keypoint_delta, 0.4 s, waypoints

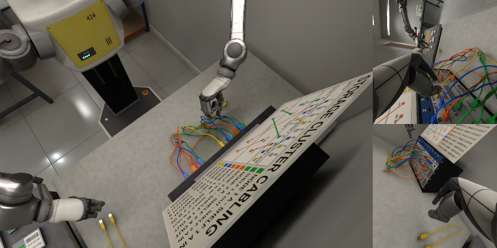R -326 749 -2, 25 97 4, 97 -25 -5, 8, tips 16 34 134, 17 68 135, 7 47 80, -11 43 71. L 100 676 314, 22 78 -59, 91 6 42, 7, tips 16 -34 134, 17 -68 135, 7 -46 78, -11 -44 71. Base. Camera 941, -1 93 38, 100 1 0

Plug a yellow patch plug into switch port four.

R501500500496501500505499499t500500500i500501500m500501500r500500499 L572544574426523515430525544t500500500i500500500m500499502r500500500
